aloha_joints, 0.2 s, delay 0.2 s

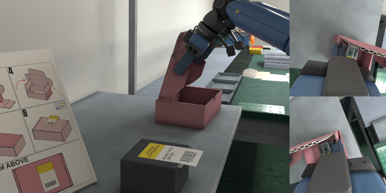R joints -22 -2 113 -14 -79 28, 513 -103 176, 56 -4 -83, -12 -99 -3, 2. L joints -22 -3 113 -15 -79 29, 510 101 174, 56 4 -83, 13 -99 3, 6. Torso joints 806. Base. Camera 157 1086 358, 41 -87 -25, -90 -43 2
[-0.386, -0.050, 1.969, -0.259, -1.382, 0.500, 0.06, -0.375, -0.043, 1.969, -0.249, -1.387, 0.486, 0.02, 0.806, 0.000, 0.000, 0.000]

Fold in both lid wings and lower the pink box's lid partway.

[-0.511, -0.303, 1.912, -0.635, -0.821, 0.865, 0.05, -0.502, -0.297, 1.913, -0.621, -0.832, 0.850, 0.03, 0.805, 0.000, 0.000, 0.000]
